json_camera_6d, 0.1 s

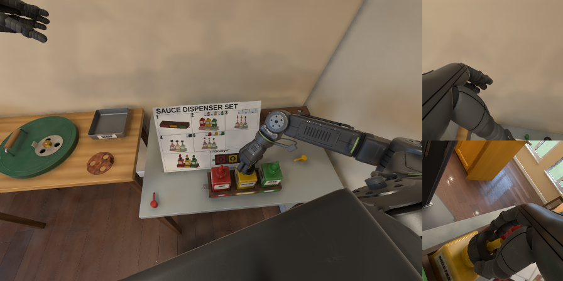R 136 96 659, 0 56 83, -82 48 -33, 41, tips 13 12 104, 20 65 105, 6 66 105, -9 36 47, -18 35 42. L -308 -209 329, 73 4 68, 44 73 -52, 81, tips 13 10 103, 18 -89 104, 3 -89 105, -11 -90 102, -24 -88 86. Base. Head -20 56. Camera 767, 0 -56 -83
{"right": {"position": [0.136, 0.096, 0.659], "rotation": [0.579, 0.674, -0.458, -0.815, 0.478, -0.327], "gripper": 0.041, "thumb": [0.013, 0.012, 0.104], "index": [0.020, 0.065, 0.105], "middle": [0.006, 0.066, 0.105], "ring": [-0.009, 0.036, 0.047], "little": [-0.018, 0.035, 0.042]}, "left": {"position": [-0.308, -0.209, 0.329], "rotation": [0.518, -0.679, -0.520, 0.441, 0.733, -0.518], "gripper": 0.081, "thumb": [0.013, 0.010, 0.103], "index": [0.018, -0.089, 0.104], "middle": [0.003, -0.089, 0.105], "ring": [-0.011, -0.090, 0.102], "little": [-0.024, -0.088, 0.086]}, "base": [0.000, 0.000, 0.000], "head": [-0.349, 0.976]}

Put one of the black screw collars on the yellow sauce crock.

{"right": {"position": [0.136, 0.101, 0.668], "rotation": [0.579, 0.675, -0.457, -0.815, 0.480, -0.324], "gripper": 0.026, "thumb": [0.014, 0.026, 0.102], "index": [0.020, 0.060, 0.105], "middle": [0.005, 0.057, 0.103], "ring": [-0.009, 0.036, 0.047], "little": [-0.018, 0.034, 0.043]}, "left": {"position": [-0.308, -0.209, 0.329], "rotation": [0.518, -0.679, -0.520, 0.440, 0.733, -0.518], "gripper": 0.081, "thumb": [0.013, 0.010, 0.103], "index": [0.018, -0.089, 0.104], "middle": [0.003, -0.089, 0.105], "ring": [-0.011, -0.090, 0.102], "little": [-0.024, -0.088, 0.086]}, "base": [0.000, 0.000, 0.000], "head": [-0.348, 0.976]}
